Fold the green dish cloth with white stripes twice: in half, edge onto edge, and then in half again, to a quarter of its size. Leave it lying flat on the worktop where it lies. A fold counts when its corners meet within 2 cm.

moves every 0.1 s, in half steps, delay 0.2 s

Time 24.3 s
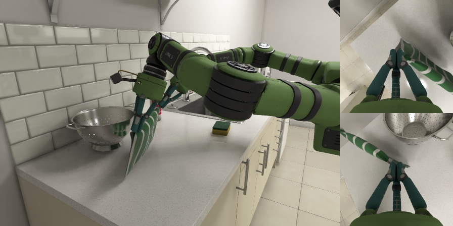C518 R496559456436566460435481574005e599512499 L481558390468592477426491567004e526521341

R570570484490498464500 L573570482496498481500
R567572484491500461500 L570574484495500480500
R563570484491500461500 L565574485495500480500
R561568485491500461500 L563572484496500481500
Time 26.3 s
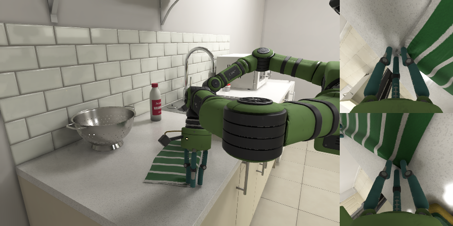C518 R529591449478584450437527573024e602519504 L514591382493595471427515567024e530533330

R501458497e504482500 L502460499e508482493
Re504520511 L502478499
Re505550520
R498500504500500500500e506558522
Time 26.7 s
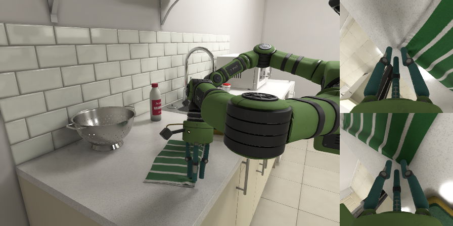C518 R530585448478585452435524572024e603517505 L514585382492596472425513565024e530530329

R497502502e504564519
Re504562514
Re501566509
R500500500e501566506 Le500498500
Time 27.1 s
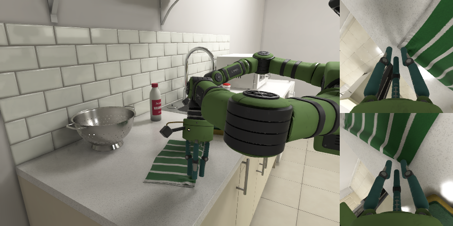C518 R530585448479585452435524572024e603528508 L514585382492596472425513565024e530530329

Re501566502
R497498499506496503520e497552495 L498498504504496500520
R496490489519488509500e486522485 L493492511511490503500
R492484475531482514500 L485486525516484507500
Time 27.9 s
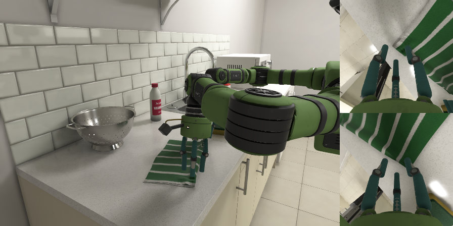C518 R528582444476591467426505567044e597535502 L511583388491598481418504558044e529529331

R477496446534478515500 L461496572518480508500
R479498445537476515500 L462500569519480509500
R479500445537476515500 L462502569518480510500
R479504445537478515500 L460506570518480510500
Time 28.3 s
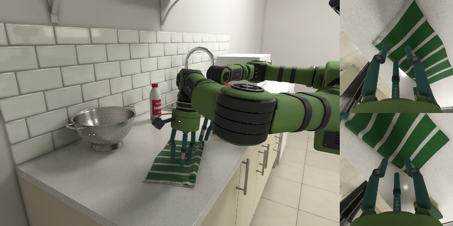C518 R523581433470594486417481552044e590529490 L503582402487599491411492545044e526529339

R477508446535478516500 L459508573518480510500
R486518420540468513500 L462508585515480510500
R485526416551466512500 L468508591508478509500
R484526437546474508500 L479506575502480511500e484492575
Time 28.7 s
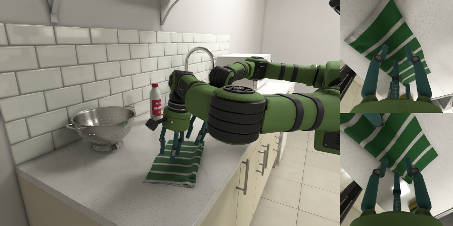C518 R519581427460592495416466542044e586526481 L495584412483598505407482533044e525531343

R488514472532488502500 L485508537
hold
hold
L502500499498500501500
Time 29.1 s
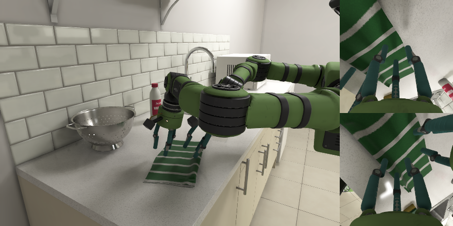C518 R516585417455589510414454522044e582525468 L491585423479597507405478523044e523530352

hold
R496508498501504497500 L499510498499504498500
R491522493501508497500 L498522497498510497500
R490530492499510498500 L498530497498512497500
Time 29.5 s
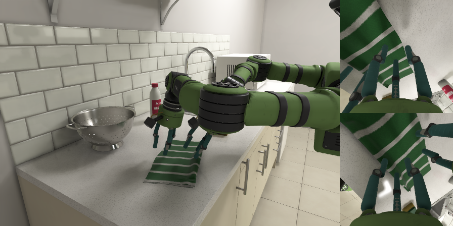C518 R517585417456589511414454521044e582525467 L491586423478597506405478523044e523530353

R493528492 L498528497
R498520497 L499520498
R502518499 L500516500
R503514501500500500490 L503512501500500500490
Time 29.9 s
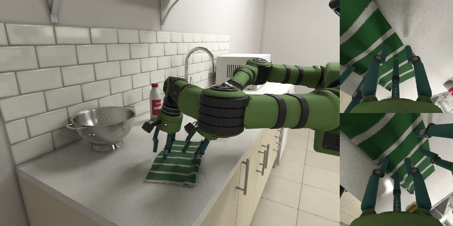C518 R515589416457589513414455525044e581528464 L491590423480598506406479528044e522533352

R502510499 L504510500
R503510501502500499480 L505506497500500500481
R502510499 L505506497
R500510500500500500489 L505506497499500498490
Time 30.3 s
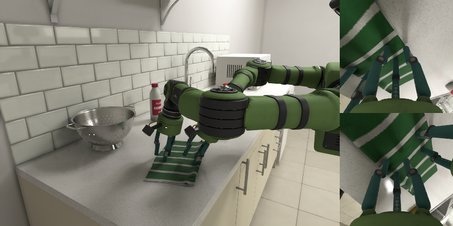C518 R516591415457589513414455525031e581529464 L492592423480598506406479528031e523533352

R501510502 L506506499
R501508502500500500493 L506506499500500500493
R501510502502500499493 L506506499500500500493
R502508499 L503506498500500500495
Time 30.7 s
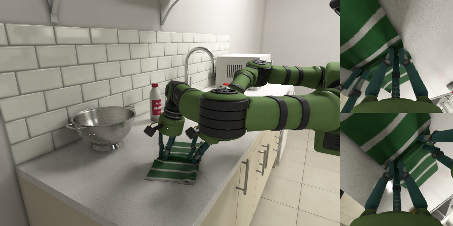C518 R516592415457589513415455525011e581529464 L493592422480598506406480528012e523534352

L502506499499500498495
hold
R500508500499500498490
hold
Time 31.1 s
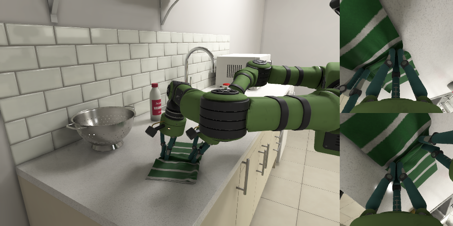C518 R516592415456589514415454525006e581529464 L493592422480598506406479528008e523534351

hold
R502470499496498498500 L499468498497498499500
R502434499493498500500 L500430496
R499400498489496502500 L500396496497496499500
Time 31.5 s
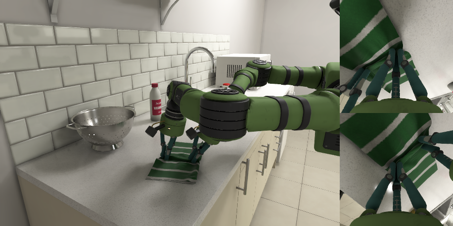C518 R517591415457589513414455525005e581529464 L494591422480598505406480528007e523533351

R504392495488494503500 L502386492496494500500
R506386490485490502500 L505382485494488501500e505444509
R507386484481486504500 L504384475494484501500e508440502
R509394476479480503500 L506394459492480502500e510446494
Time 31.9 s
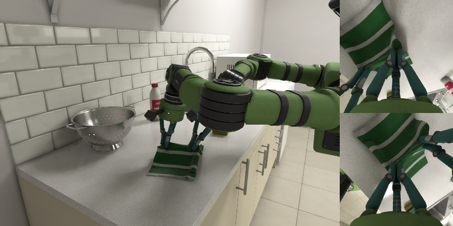C518 R517575415455589506414455526005e583520469 L494574421480598503405480526006e523525352

R511410468477476504500 L508410447491478501500
R512440465478470502500 L510440443491472501500e512466481
R512466465477466500500 L509466441490466499500e514468476
R511486463477464497500 L512486437490462499500e517468469
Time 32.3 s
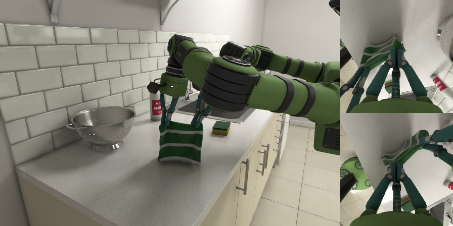C518 R519556410454588488412457521005e585515474 L495555413479598496403480515006e525517350

R509492460479464496500 L513490432492462498500e520468463
R510492454479462496500 L516492425493462500500e522474455
R512492446480462498500 L519492417493462500500e525478448
R515496443480462498500 L522494411492462498500e528482444
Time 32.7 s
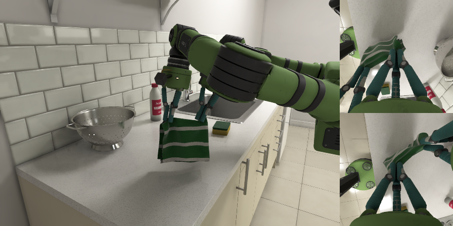C518 R520553403461586466408460506005e585520476 L497552401482597486402481493006e529511343

R514498441480464498500 L524496407494462497500e532486440
R514498441482466497500 L523498405494464497500e531500438
R513500444482470497500 L522500411495468499500e527512440
R511500459487480498500 L515500438495480499500
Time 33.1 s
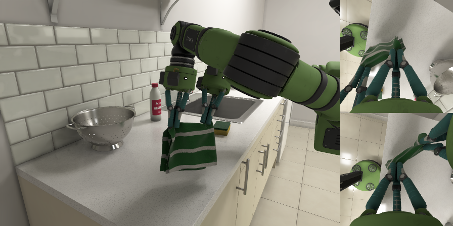C518 R523552393472581448409461489005e583526472 L501551385487597478407481470006e534509332

hold
hold
R500500504500498500500
hold
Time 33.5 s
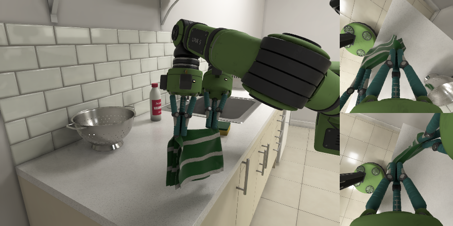C518 R525552386479577440410461481005e582529470 L504551375490596475411480460006e536510327

hold
L501500497
hold
hold
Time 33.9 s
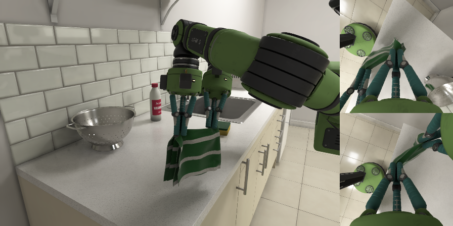C518 R525552386480577440410461480005e582529469 L504551375490596474410480460006e536510327

hold
hold
hold
hold
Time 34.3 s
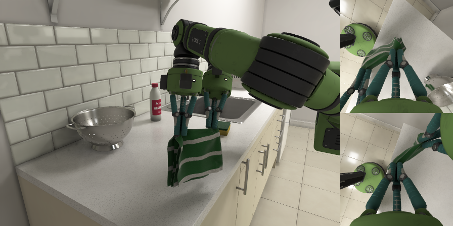C518 R525552386480577440410461480005e582529469 L504551375490596474410480460006e536510327

hold
hold
hold
hold
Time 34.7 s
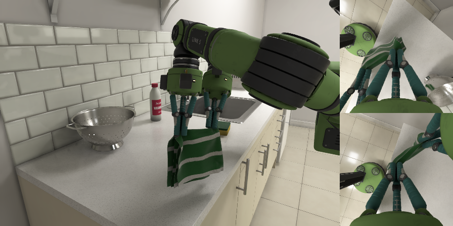C518 R525552386480577440410461480005e582529469 L504551375490596474410480460006e536510327

hold
hold
hold
hold
